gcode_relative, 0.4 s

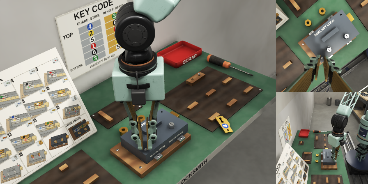R 829 247 98, 0 0 -100, -98 -21 0, 13. Base. Camera 619 887 750, 26 -77 -59, -96 -26 -8

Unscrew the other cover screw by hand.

G91 G1 X-0.1 Y-0.4 Z-16.5
